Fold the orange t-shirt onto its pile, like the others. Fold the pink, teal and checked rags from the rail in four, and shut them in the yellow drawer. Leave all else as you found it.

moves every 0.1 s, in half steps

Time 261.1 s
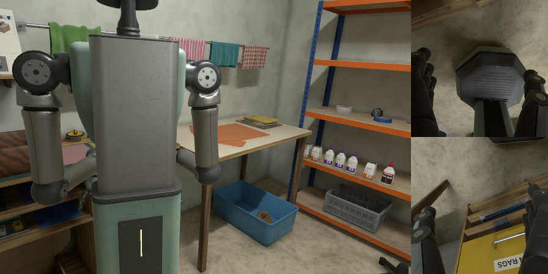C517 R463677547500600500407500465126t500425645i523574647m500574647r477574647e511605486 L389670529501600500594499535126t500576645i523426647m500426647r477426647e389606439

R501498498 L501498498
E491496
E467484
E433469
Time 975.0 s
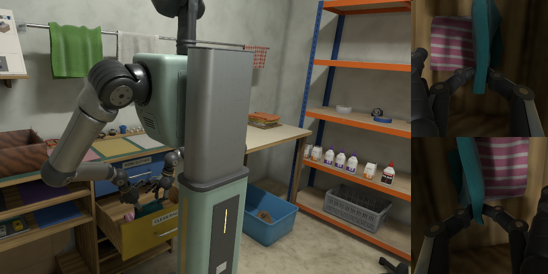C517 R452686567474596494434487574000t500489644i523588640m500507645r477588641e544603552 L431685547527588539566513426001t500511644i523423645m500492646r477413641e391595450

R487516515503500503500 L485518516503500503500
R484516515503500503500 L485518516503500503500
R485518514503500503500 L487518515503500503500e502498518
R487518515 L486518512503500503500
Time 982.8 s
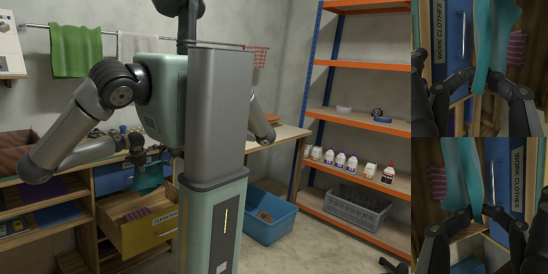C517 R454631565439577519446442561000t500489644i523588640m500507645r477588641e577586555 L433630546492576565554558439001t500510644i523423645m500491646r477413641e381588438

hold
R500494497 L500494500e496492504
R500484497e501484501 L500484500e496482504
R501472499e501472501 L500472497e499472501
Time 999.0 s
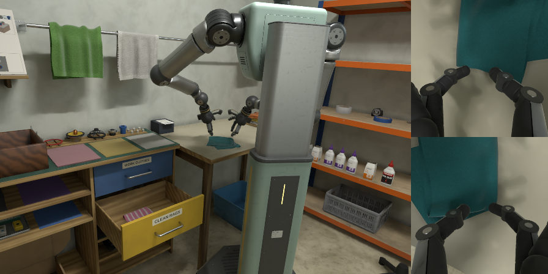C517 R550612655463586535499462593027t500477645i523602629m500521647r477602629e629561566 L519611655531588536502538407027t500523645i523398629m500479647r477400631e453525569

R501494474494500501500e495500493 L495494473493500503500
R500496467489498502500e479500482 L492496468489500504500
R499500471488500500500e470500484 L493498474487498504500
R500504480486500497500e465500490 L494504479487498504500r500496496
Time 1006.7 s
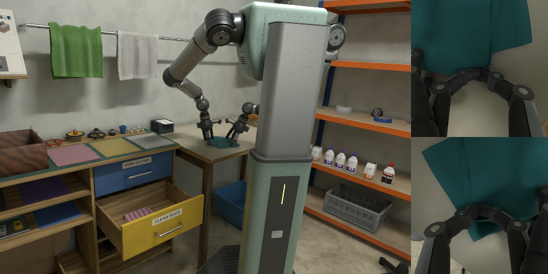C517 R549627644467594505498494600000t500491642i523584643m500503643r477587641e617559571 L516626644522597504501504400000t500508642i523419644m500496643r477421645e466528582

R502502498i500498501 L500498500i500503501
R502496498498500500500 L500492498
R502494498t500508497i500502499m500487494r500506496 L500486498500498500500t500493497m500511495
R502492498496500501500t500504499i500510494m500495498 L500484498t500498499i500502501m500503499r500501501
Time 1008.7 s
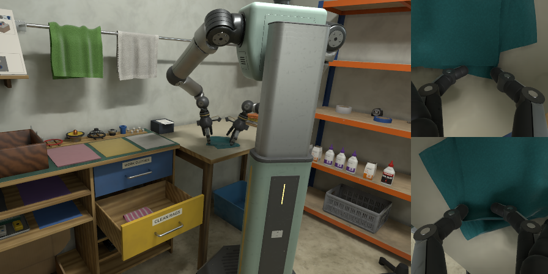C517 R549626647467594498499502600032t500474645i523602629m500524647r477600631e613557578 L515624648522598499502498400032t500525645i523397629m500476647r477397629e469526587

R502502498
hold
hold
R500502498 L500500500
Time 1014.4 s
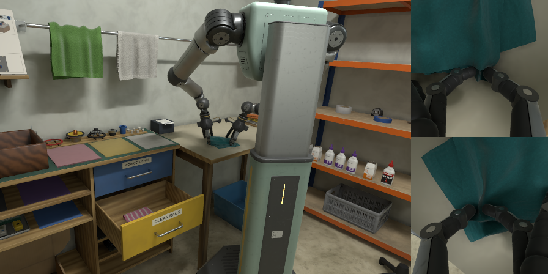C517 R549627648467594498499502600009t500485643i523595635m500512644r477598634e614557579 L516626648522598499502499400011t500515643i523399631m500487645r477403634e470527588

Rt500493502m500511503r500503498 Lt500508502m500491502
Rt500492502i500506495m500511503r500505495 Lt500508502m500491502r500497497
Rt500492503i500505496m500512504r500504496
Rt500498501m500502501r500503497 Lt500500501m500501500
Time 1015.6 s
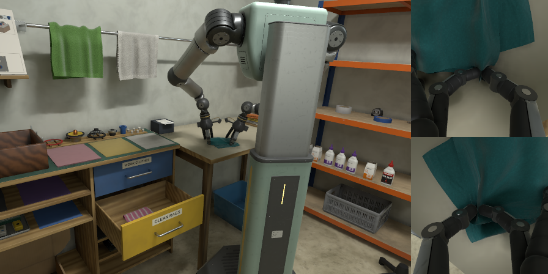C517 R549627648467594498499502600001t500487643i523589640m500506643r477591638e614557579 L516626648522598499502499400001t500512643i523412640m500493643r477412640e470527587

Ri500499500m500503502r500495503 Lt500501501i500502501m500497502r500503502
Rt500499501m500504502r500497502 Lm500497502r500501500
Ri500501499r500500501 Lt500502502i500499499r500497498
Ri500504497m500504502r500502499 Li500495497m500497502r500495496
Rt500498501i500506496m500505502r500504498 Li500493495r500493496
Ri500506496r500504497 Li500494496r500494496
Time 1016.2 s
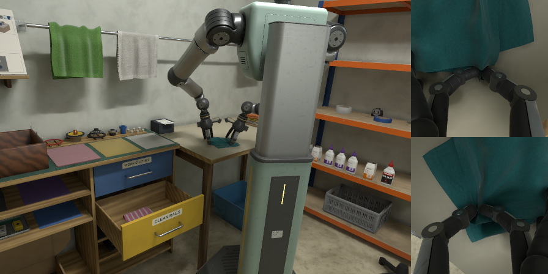C517 R549627647467594498499501600002t500487643i523591638m500507644r477592638e614557579 L516626648522598499502499400003t500512643i523409638m500491645r477409638e470527588

Ri500505497r500504497 Li500495496r500495497
Rt500498502i500504497r500504497 Li500496497r500497497
R503506496t500500501m500502501 L500506498m500497501r500497498
R503504496502500500500t500504499m500496499r500499500 L500504498502500500500i500497497r500497497
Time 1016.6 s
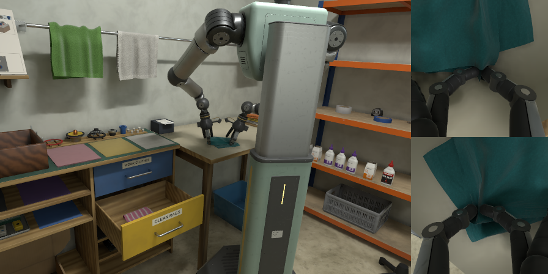C517 R549627648467594498499502600002t500488643i523597634m500508644r477598633e614557579 L516626648522598499502499400003t500512643i523403634m500491645r477404635e470527588

R503504496504500501500t500508497i500496503m500488495r500498501 L500502498504500501500i500495495m500499502r500494494
R503504496506500499500t500513494i500494505m500482491r500495503 L500502498506500501500i500495496m500500501
R502502498506500499500i500494505m500482491r500493504 L500502498506500501500t500495498i500500501m500510496r500497497
R504502499t500513495i500493505r500493504 L501502496506500501500t500488495i500505504m500519490r500501500
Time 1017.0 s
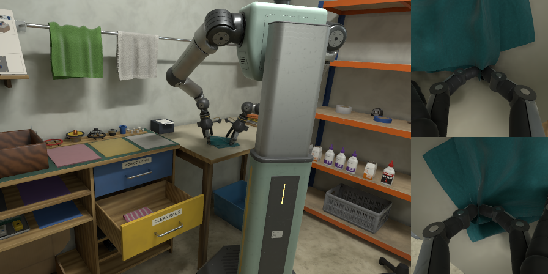C517 R549627647467594501498498600000t500489643i523593637m500506643r477593636e616558577 L516626648521598502502502400002t500512644i523398630m500493645r477403634e469527586

R504502499504500501500i500496502r500493504 Lt500485494i500506505m500521488r500503503
Ri500498501r500494503 Li500506505r500504503
Ri500497502r500495503 L500500500502500500500i500506505r500503502
Rt500513494i500494503m500481490r500496503 Li500507505m500521489r500503502
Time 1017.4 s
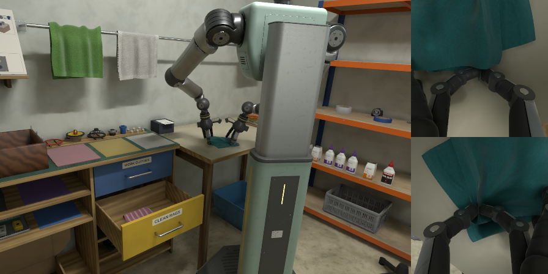C517 R549627647466594503498496600000t500489643i523589640m500506644r477585641e617558577 L516626648521598504502504400000t500510643i523405636m500493645r477408638e468527585

Ri500495503r500497502 Lr500504503
Rr500496503 Li500503502r500505503
Ri500496502r500494503 Li500505503r500503502
Ri500497501
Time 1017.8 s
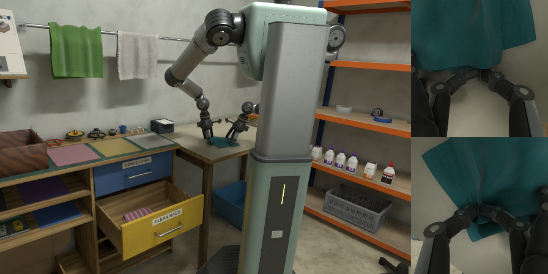C517 R549627647466594503498496600000t500489643i523584643m500506644r477582643e617558577 L516626648521598504502504400000t500510643i523410639m500493645r477413641e467527584

Lr500502501
Ri500498501 Li500503502r500501501
R503500496i500497501 L500498498502500500500i500503501
R502494498502502500500 L500492500504500499500i500502501r500501500
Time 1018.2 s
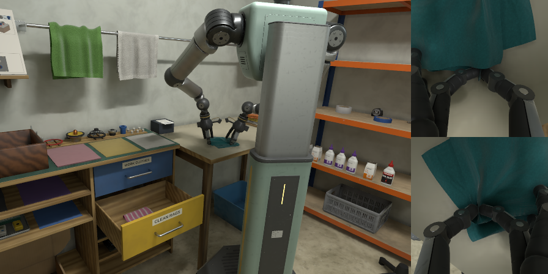C517 R549627647467594503498496600000t500489643i523579645m500506644r477580644e617558577 L516626648521598505502505400000t500510643i523417643m500493645r477413642e467527584

R502488500506502499500 L502484500506500499500r500498499
R502480500508500499500 L502478500508502499500t500491497i500503501m500515493r500499499
R502478500508500499500 L502478500508502499500t500496498i500503501m500509496r500502501
R502478502508500499500 L502478500508500499500r500501501
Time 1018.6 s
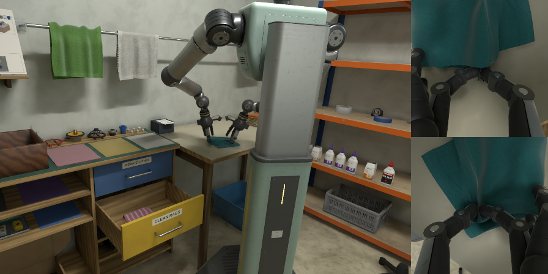C517 R549624648467594508499491600000t500489643i523578645m500506644r477578645e619559575 L516622649522597510501510400000t500510644i523419644m500493645r477414642e464527581

R501478504508500501500 L502478502508500501500t500495498i500503501r500502501
R501478504508500501500 L501478506508500501500r500501500
R503478505508500499500 L501478508508500499500r500499499
R503480507508500499500 L501478506508500499500r500501500
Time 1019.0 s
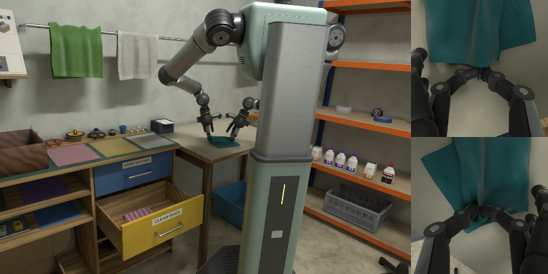C517 R549619650467593515499484599000t500489643i523578645m500506644r477578645e621559573 L515617650522596516501516401000t500510644i523422645m500493645r477415642e461526579

R501480506508500501500 L501480506508500499500r500503502
R501482506508500501500 L501482506506500499500r500504502
R503486507506500501500 L501486504506500501500
R503488505504500501500 L501488504506500501500
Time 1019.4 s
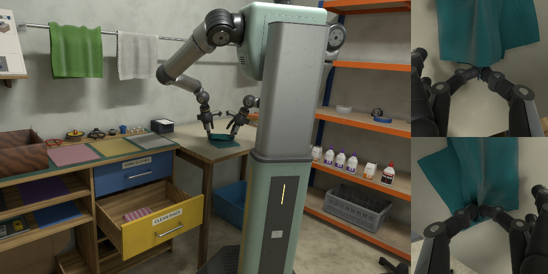C517 R549615651466592519499479598000t500489643i523578645m500507644r477578645e624560573 L515614652522595521501521402000t500510644i523422645m500493645r477419644e459525578

R504492503 L502492502r500501500
R502496500502500500500 Lr500502501
Lr500502501
Lr500503501
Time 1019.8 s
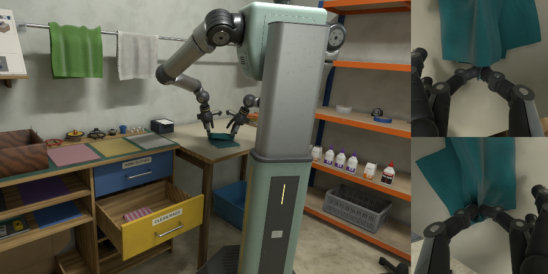C517 R549615652466592520499478598000t500489643i523578645m500507644r477578645e624560573 L515613652522595522501522402000t500510644i523422645m500493645r477422645e458525577

Lr500502500
Lr500501500
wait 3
R502490502504500499500 L501490504504500501500
R502480511506500499500 L502480511506500501500
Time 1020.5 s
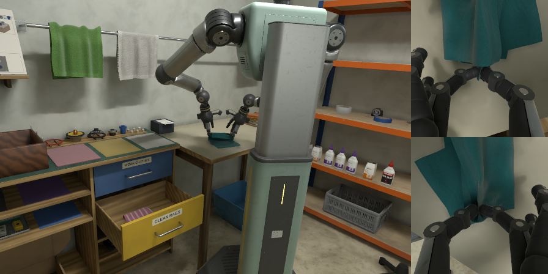C517 R549613652467592522499477597000t500489643i523578645m500507644r477578645e625560574 L515612653522595523501523403000t500510644i523422645m500493645r477422645e458524577

R503472517510500500500 L501474516510500500500
R502470523512500500500 L502470521512500500500
R502472525512498500500 L502472523512500500500
R499476526512498500500 L503476527512500500500
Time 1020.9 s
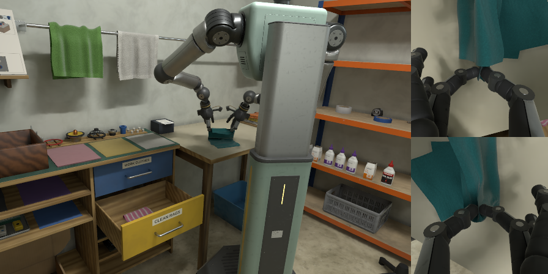C517 R549608657467590528498470595000t500489643i523578645m500506644r477578645e627559576 L515607657522593530501530405000t500510644i523422645m500493645r477422645e456523576

R501482529514500501500 L501482529514500501500
R502484531514500501500 L500486531514500501500
R502488531512500500500 L502488531512500500500
R500490533512500502500 L502488533512500500500
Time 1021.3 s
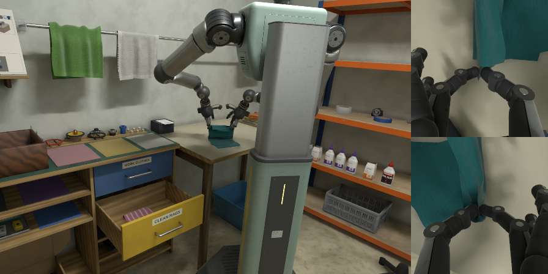C517 R549605665467587537498460592000t500489643i523578645m500507644r477578645e632558581 L515604665522589540501540408000t500510644i523422645m500493645r477422645e456523576

R502492535512500502500 L499490536512500500500e506496513
R501492537510500500500 L501494537512500500500
R499494536510500500500 L502496535510500500500
R500498533510500500500 L500500533510498502500
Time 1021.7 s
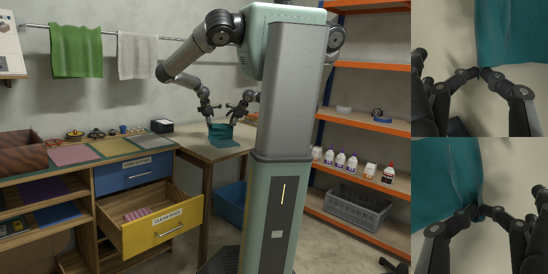C517 R549604673466583544498453588000t500489643i523578645m500507644r477578645e634556587 L515603674521586546501547412000t500510644i523422645m500493645r477422645e457523578

R500504531510500502500 L500502533510498502500
R500506533510500502500e505486529 L502508533510500500500
R502512533508500499500 L502512533508500499500
R502516533508500499500 L500516531508500501500
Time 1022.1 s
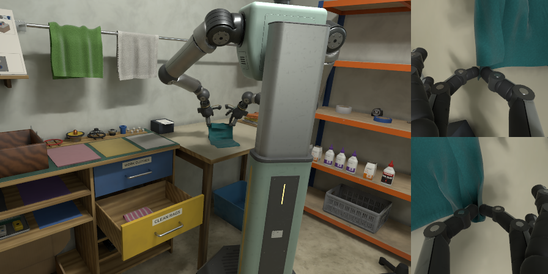C517 R549606681466580549498447585000t500489643i523578645m500507644r477578645e635553592 L515605682521583552502553415000t500510644i523422645m500493645r477422645e460524580

R500518531508500501500 L500518531510500500500
R500518531508500501500 L498520530510500500500
R499520528508500501500 L500518531508500501500
R499518528508500501500 L503518529506500501500
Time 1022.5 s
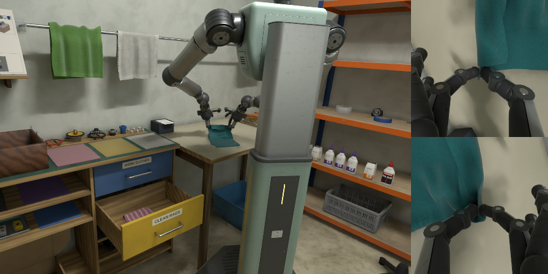C517 R549611688466577554498442582000t500489643i523578645m500507644r477578645e634552596 L515609689521580557501558418000t500510644i523422645m500493645r477422645e465527583

R501520529506500501500 L501520529506500499500
R501522529504500501500 L499522526506500499500
R501522529504500501500 L501522527506500501500
R499522526506500499500 L501522527506500501500
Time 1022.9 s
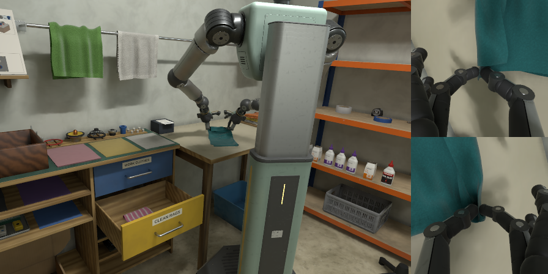C517 R549616695466575556498440580000t500489643i523578645m500507644r477578645e631550600 L515615695521577560501561421000t500510644i523422645m500493645r477422645e471529586

R500522524506500499500 L501520527
R501520527504500501500 L499520528504500501500
R501520529504500501500 L498518530506500501500
R499516528 L501516529
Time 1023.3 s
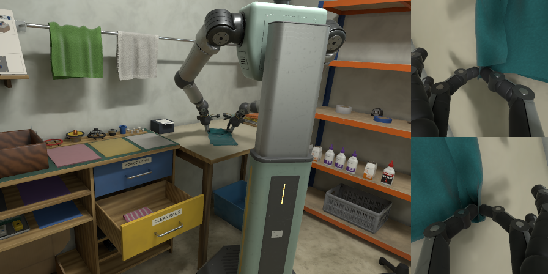C517 R548620701466573559498437578000t500489643i523578645m500507644r477578645e626547603 L515619701521576562501563422000t500510644i523422645m500493645r477422645e479530591

R501514527502500500500 L501512529
R500510524502500500500 L502510525502500500500
R501508518502500500500 L501508518
R500504512 L500504512502498500500
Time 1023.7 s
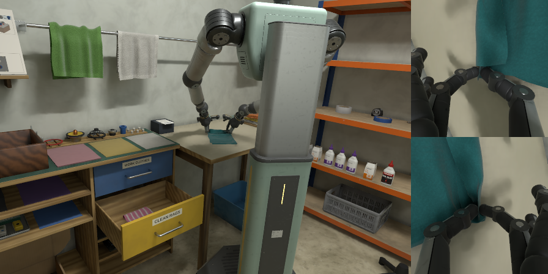C517 R548623707466573560498436577000t500489643i523578645m500507644r477578645e620544607 L515622707521575563501564423000t500510644i523422645m500493645r477422645e488529596

R503500507 L501500506
hold
hold
hold
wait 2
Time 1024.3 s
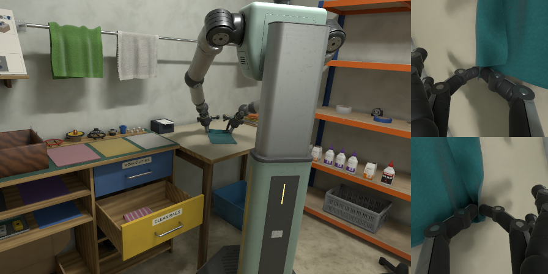C517 R548624708466572560498436577000t500489643i523578645m500507644r477578645e619543608 L515623709521575563501564423000t500510644i523422645m500493645r477422645e490529598

L499496494
hold
hold
hold
R500496498502500500500 L501496496502500500500t500495499i500498499m500508497r500498499
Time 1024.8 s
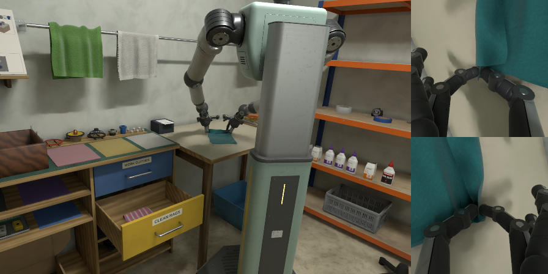C517 R548624708466572560498436577000t500489643i523578645m500507644r477578645e619543608 L515622708521575563501564423000t500510644i523422645m500493645r477422645e489529597

R500496500 Lt500499500i500489494m500503499r500489494
R502496500504502501500t500509496i500506497m500487494r500506497 L500496498502502500500t500503501i500483490m500497501r500483490
R502496502t500501500i500514492m500498500r500517491 L502494502504502499500i500481488m500496501r500481488
R502498502502500500500t500494501i500519489m500508502r500518489 L502494502t500507501i500485489m500491501r500484489
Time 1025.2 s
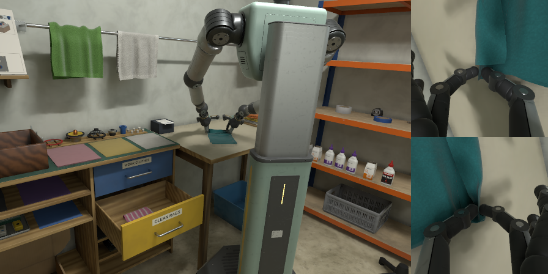C517 R548623708466571562499434575000t500489643i523583642m500507644r477584642e619543608 L514622709521573565501566425004t500512644i523407636m500491646r477407636e489529597

R501496504504500501500t500495502i500515490m500508503r500515490 L502496500502500500500t500502501i500491493m500496501
R502496502t500491501i500511492m500511502r500510492 L502496502504500501500t500504500i500495496m500496500
R502496502504500499500t500497501i500507494m500504501r500507494 L502496502t500502500m500499500
R501496504504500499500t500495500i500505496m500505500r500504496 L502496502504500501500t500505500m500496500
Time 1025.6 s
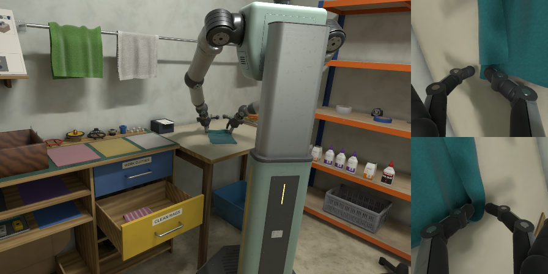C517 R548623710466570563499432574016t500482645i523600631m500516647r477600631e618543608 L515622710521572566501567426013t500516645i523397629m500485647r477397629e490529597

R501496506504500501500t500498500m500501500 L501494506506500501500t500501500m500499500
R501496508506500501500t500495500m500504500 L501496506t500504500m500496500
R501496508506500499500t500498500m500501500 L502494509506500499500t500501500m500499500
R501496508506500499500t500496500m500504500 L501494506506500499500t500504500m500496500
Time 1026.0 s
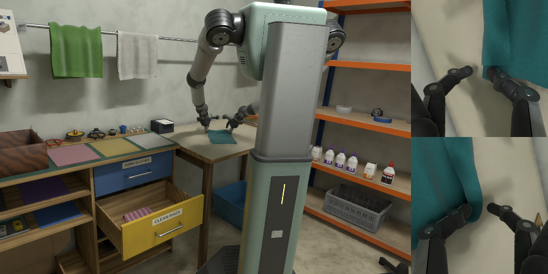C517 R548623712466567566499430571022t500479645i523603629m500519647r477602629e616542609 L515621712521569569501570429019t500519645i523397629m500482647r477397629e493529598

R501494508506500501500t500496500m500504500 L499496504506500501500t500506500m500495500
R501496506504500501500 L501494508506500501500t500505500
R501496506504500501500t500498500 L501496506504500501500
R502496509504500501500 L503494507504500501500
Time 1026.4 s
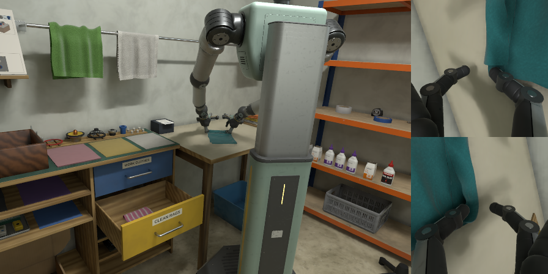C517 R548622714466565568499427569029t500476645i523603629m500523647r477602629e614540610 L514622715521567571501573431028t500524645i523397629m500478647r477397629e498529600

R502496509504500499500 L501494506504500499500e543490518
R501494506506500499500 L501492504506500499500t500502500e542492516
R502494502 L500490502e527496507
R502488500 L503490496t500501500e496500497
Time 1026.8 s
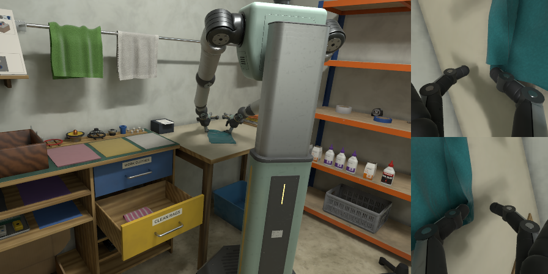C517 R548622716466562570499425566029t500476645i523603629m500523647r477602629e612539611 L514621717522565573501575434030t500525645i523397629m500477647r477397629e504528602

R502482498 L503482496e465504490
R502474498502500500500 L499470494e446506482
R502466498 L499462496e448500482
R500456498 L501456496
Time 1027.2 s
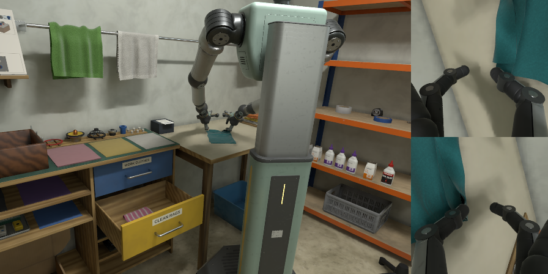C517 R548618717466562571499425566029t500476645i523603629m500523647r477602629e616541610 L514617717521565573501575434030t500525645i523397629m500477647r477397629e493529599

R504456499e526500505 L503456496
R504472499e513496508 L501470496
hold
hold
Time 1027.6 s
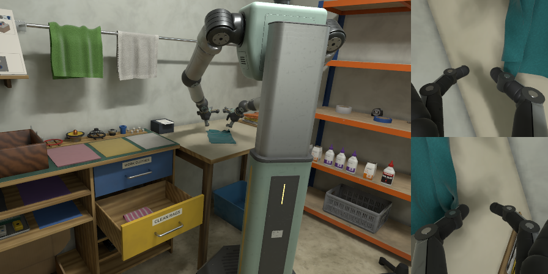C517 R548612717466562571499425566029t500476645i523603629m500523647r477602629e621542610 L514611717521565573501575434030t500525645i523397629m500477647r477397629e487528597

L502496498502500500500
R500496498 L503496496
hold
hold
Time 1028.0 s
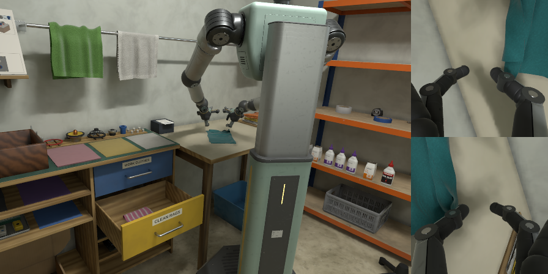C517 R548612717466562571499425566029t500476645i523603629m500523647r477602629e621542610 L514610717521564574501575434030t500525645i523397629m500477647r477397629e486528596

hold
hold
L502498498
hold
hold
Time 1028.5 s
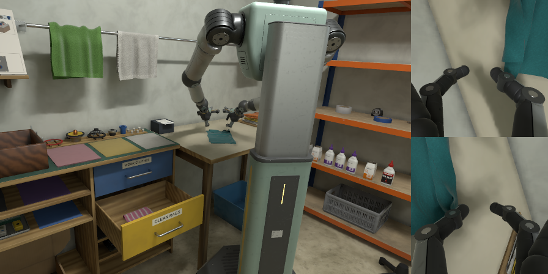C517 R548612717466562571499425566029t500476645i523603629m500523647r477602629e621542610 L515611717521564574501575434030t500525645i523397629m500477647r477397629e487528596

hold
R516494493498500498500 L511494486498498500500
R529492487497498495500 L525492474496496497500
R544490482497496493500 L537490462494496497500
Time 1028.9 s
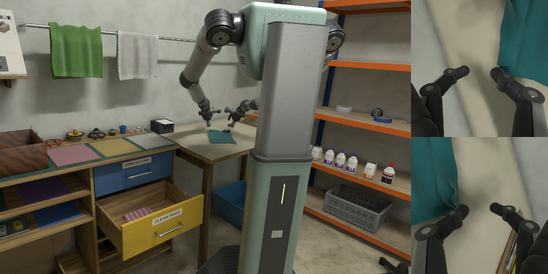C517 R552611715466564569496426567029t500476645i523603629m500523647r477602629e625543609 L518610714521565573503574433030t500525645i523397629m500477647r477397629e484530594

R551488477498496491500 L546488458494496497500t500499500
R555488476496496491500 L549488454494494497500
R557488478496494491500 L549488452492494497500
R555488480496494491500 L547488454492494497500
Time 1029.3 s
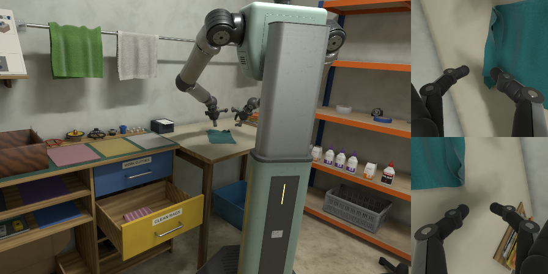C517 R564609710468568566489428569030t500476645i523603629m500523647r477602629e637545606 L528608704519568570507570429029t500524645i523397629m500477647r477397629e480533588

R553490477496494491500 L547490454494494497500
R553488477496496491500 L549490454494496497500e496508489
R553488477496496491500m500499500e548494495 L547488456492496497500
R553488477496494489500 L547486456492496497500
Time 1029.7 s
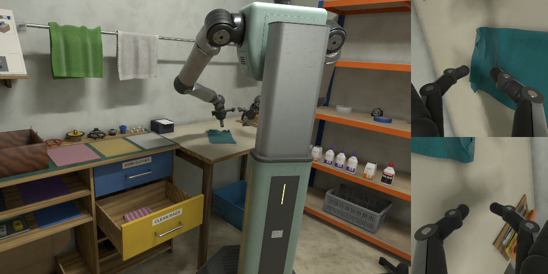C517 R575607706471572563482432571029t500476645i523603629m500523647r477602629e649545603 L538606694518571567512567426029t500524645i523397629m500477647r477397629e478535585

R553488477496494491500 L547490454494494497500
R555488478496496491500t500501500 L547490454494494497500
R553488477496496491500 L547488454492494497500
R553488477496494491500 L547488454492494497500
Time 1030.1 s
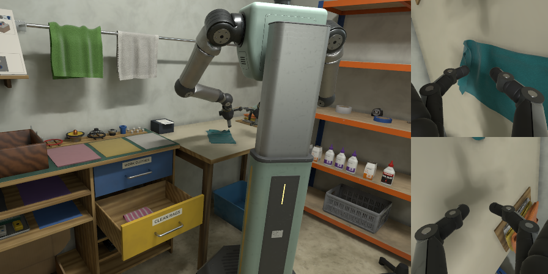C517 R587605701474576559475435572028t500476645i523603629m500522647r477602629e658544600 L548604684517574565517562424029t500524645i523397629m500477647r477397629e480539581

R551490477496494491500 L547490456494496497500m500501500
R553488477496496489500 L547490456495496495500e515512495
R551490477496496489500 L547488454492494497500e515510495
R553490477496496491500 L547488454492494497500
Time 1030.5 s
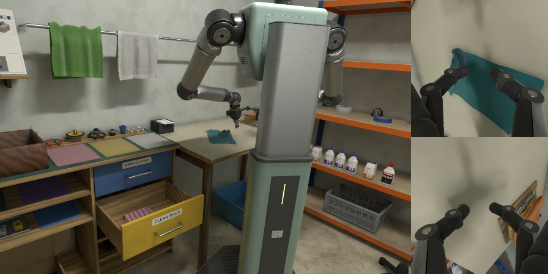C517 R597603696477580556468439573028t500476645i523603629m500522647r477602629e667542598 L557602676517577562521559422028t500524645i523397629m500478647r477397629e482542579

R551490477496494491500 L545490453492496497500
R551488477496494491500 L545490453494496497500
R551488477496496491500 L545490455494494497500t500499500
R553488477496496491500e533480496 L547490456492494497500
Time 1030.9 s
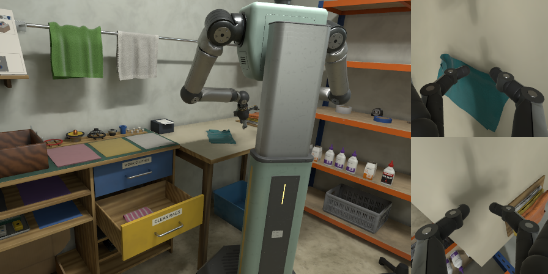C517 R608601692480583553461444573028t500476645i523603629m500522647r477602629e674539595 L567600666516579559525554420028t500524645i523397629m500478647r477397629e487545576

R551490477496496491500e533478498 L547488456492494497500
R551490477496496489500 L545490453494494497500
R551488477496494489500 L545488453494494497500
R551488477496494491500 L545488453492496497500
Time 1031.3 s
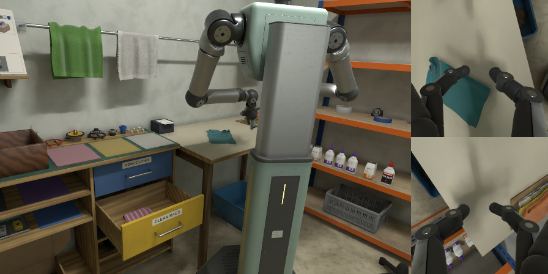C517 R621599686485586549454450573028t500476645i523603629m500522647r477602629e682534593 L579597656516582555531549418028t500523645i523397629m500478647r477397629e493549574

R549488477496496491500m500499500 L545488455492496497500
R547490478496496491500t500501500 L541492457494494497500
R540492481495496493500 L536490462496494497500
R531492485497496493500 L530492469496498497500
